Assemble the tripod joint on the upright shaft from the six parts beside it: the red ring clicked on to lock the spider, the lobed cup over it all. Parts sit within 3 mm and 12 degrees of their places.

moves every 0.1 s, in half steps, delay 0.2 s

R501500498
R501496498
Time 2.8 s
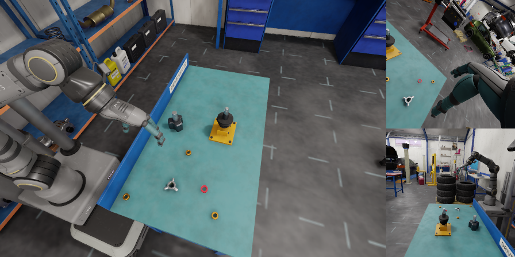C553 R468590314500600500594500466081t513490603i518589604m503590605e370574313

R501486498e500486500
R499472497e500472500
R499456497e500456500
R499442497e503450499
R501436498e504448500
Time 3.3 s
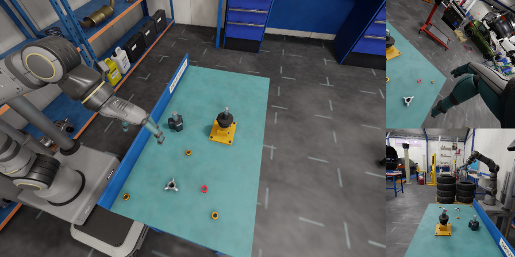C553 R468588314500600500594500466081t513490603i518589604m503590605e370572313

R501438498e504448500
R501444498e502448501
R501448498e500448500
R501448498e500448500
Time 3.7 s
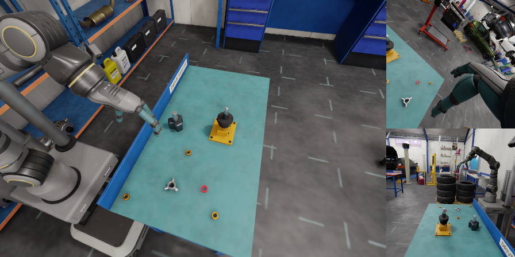C553 R467578314500600500594500466081t513490603i518589604m503590605e371564313

R501450498e500448500
R501450498e500448500
R501448498e500448500
R501446498e500448500
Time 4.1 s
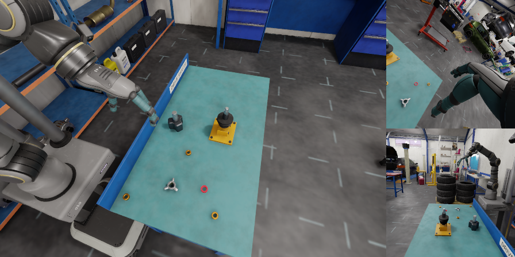C553 R467569314500600500594500466081t513490603i518589604m503590605e371555313

R499448497e500448500
R499450497e498448499
R499454497e497448501
R501460498e496448500
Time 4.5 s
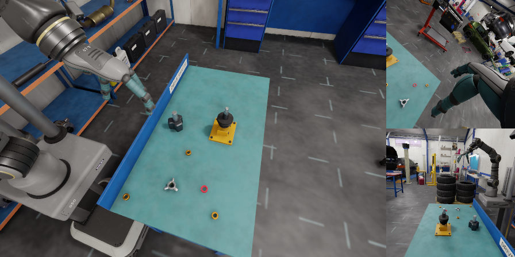C553 R468560314500600500594500466081t513490603i518589604m503590605e371546313

R502472497e496460500
hold
hold
hold
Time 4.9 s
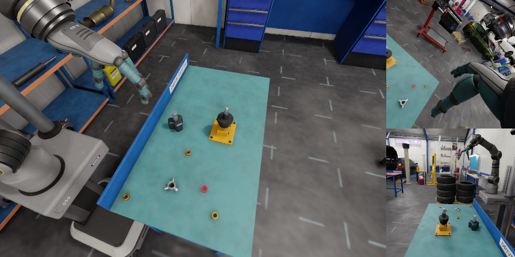C553 R467553314500600500594500466081t513490603i518589604m503590605e370537313

hold
B500499502
B500494509
B500486519
B499478530
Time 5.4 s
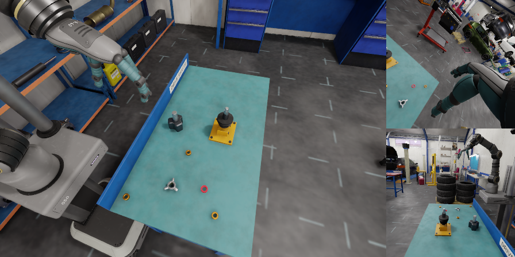C553 R468553314500600500594500467081t513490603i518589604m503590605e370537312

B499471540
B500464550
B501457559
B501452566
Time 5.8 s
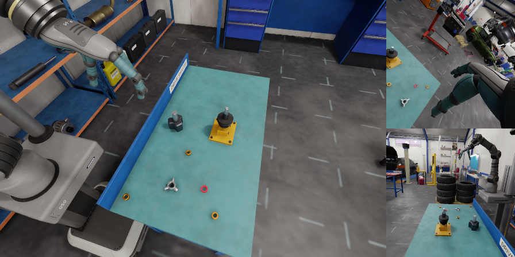C553 R465552315500600500597500474081t513490603i518589604m503590605e368537306

B501448572
R501500498 B501445577
B502442581
B502440583
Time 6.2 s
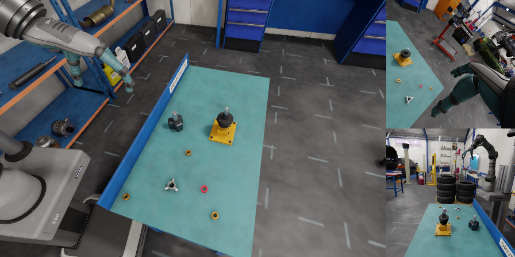C553 R457552318500600500600500492081t513490603i518589604m503590605e364537291

B502440583
B502441582
B502443580
B501445576
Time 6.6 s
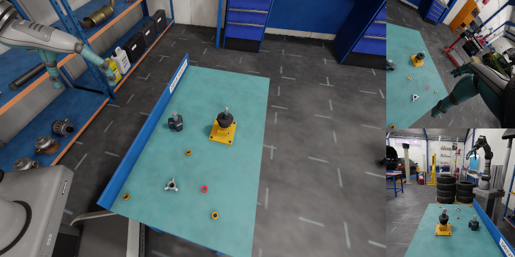C553 R447552319500600500599500516081t513490603i518589604m503590605e363537271

B501449570
B501455563
B501461556
B500467547
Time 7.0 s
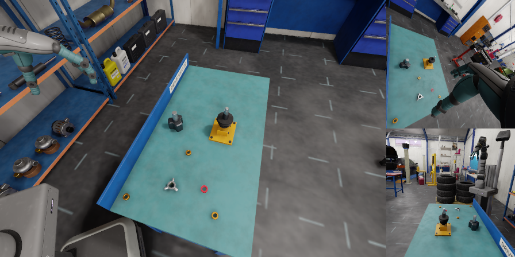C553 R438552318500600500593500538081t513490603i518589604m503590605e367537253

B499473537
B499481526
B500489515
hold
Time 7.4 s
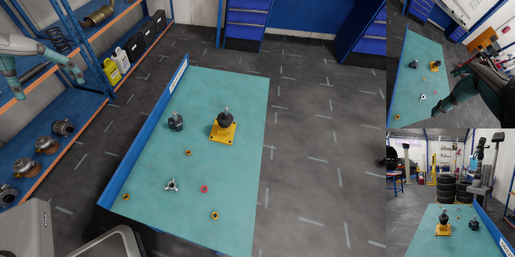C553 R433552316500600500586500550081t513490603i518589604m503590605e371537242

B501497503
B502493504
B503488507
B504483510
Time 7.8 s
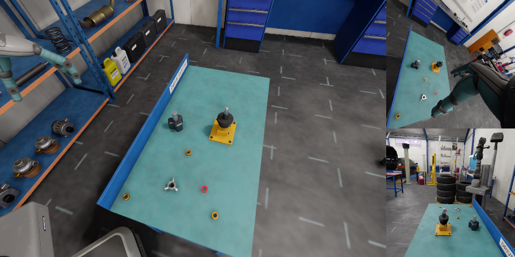C553 R432553317500600500585500553081t513490603i518589604m503590605e372537240

B505479514
B506474516
B507470519
B509466522
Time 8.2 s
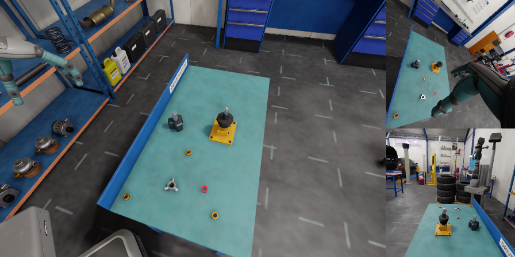C553 R434553314500600500583500555081t513490603i518589604m503590605e377537235

B510462524
B511458526
B512455529
B513451532
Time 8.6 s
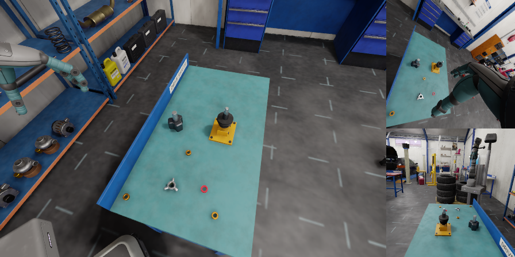C553 R439553309500600500580500560081t513490603i518589604m503590605e387537227

B514448534
B515444535
B516441537
B517439539
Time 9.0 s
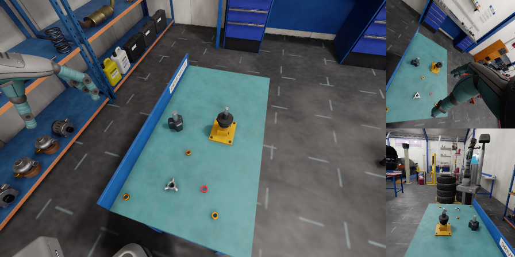C553 R447553302500600500574500567081t513490603i518589604m503590605e402537215

B518437541
B518434543
B519431544
B519429545
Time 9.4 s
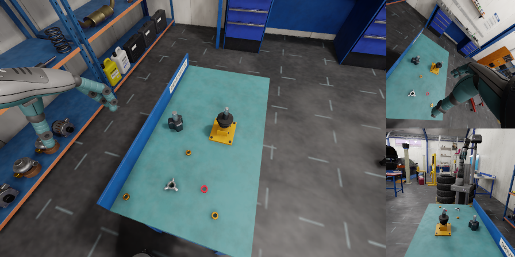C553 R458552294500600500566500575081t513490603i518589604m503590605e423537203

B520428546
B521427547
B521426547
B521425548
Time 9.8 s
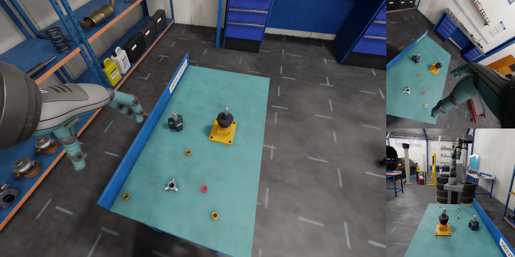C553 R471552286500600500556500583081t513490603i518589604m503590605e448537192

B521425549
B522425549
B522425548
B521424548
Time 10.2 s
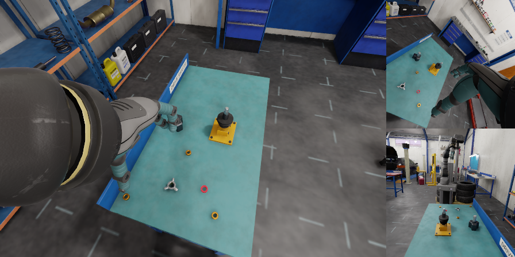C553 R486552280500600500543500590081t513490603i518589604m503590605e477537184

B521425548
B521426548
B521427547
B520428546
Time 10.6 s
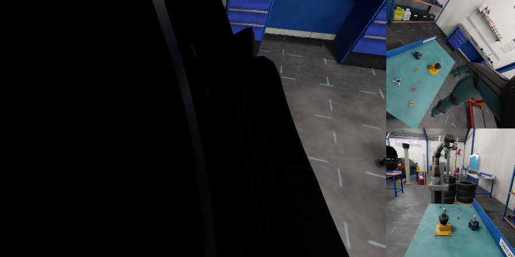C553 R502552277500600500530500595081t513490603i518589604m503590605e506537180

B519430545
B519432544
B518434543
B518436541
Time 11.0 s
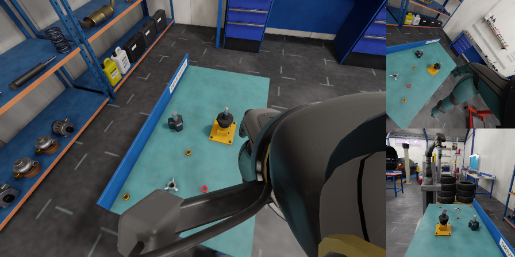C553 R518552275500600500517500598081t513490603i518589604m503590605e535537180

B517439539
B516441537
B515444536
B514447534
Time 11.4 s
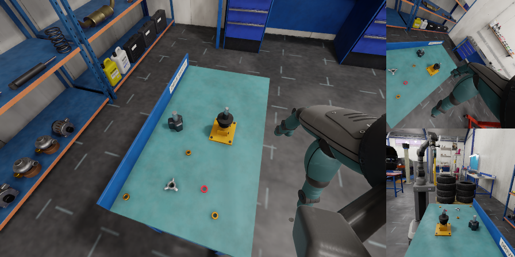C553 R532552276500600500505500600081t513490603i518589604m503590605e560537183

B513451531
B512455529
B511459527
B510462524
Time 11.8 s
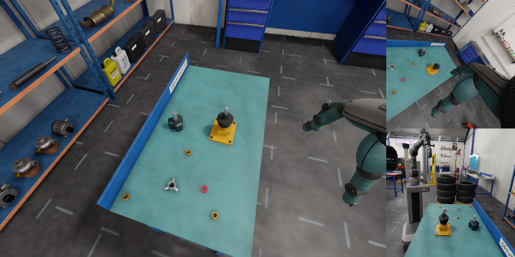C553 R544552278500600500495500600081t513490603i518589604m503590605e581537188

B508466521
B507470519
B506475516
B506479513
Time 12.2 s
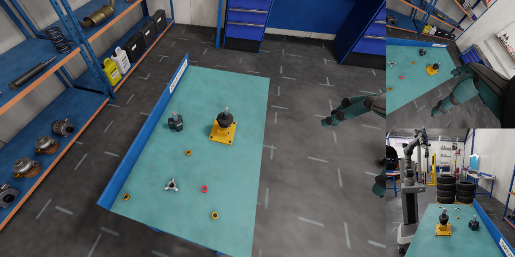C553 R552553280500600500488500599081t513490603i518589604m503590605e596537193

B505484511
B503488508
B501492505
B501496502
